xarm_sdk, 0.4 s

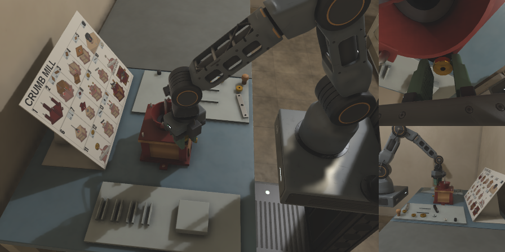R 461 109 123, 0 -1 -100, -71 -71 1, 30. Base. Camera 398 614 782, 7 -64 -77, -99 -12 2
arm.set_servo_cartesian([461.4, 108.6, 123.3, 179.6, 0.0, -45.1])
arm.set_gripper_position(267)
base.move(0.0, 0.0, 0.0)

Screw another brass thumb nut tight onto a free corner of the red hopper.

arm.set_servo_cartesian([467.0, 93.6, 122.7, 179.8, -0.1, -45.1])
arm.set_gripper_position(258)
base.move(0.1, 0.0, 0.0)
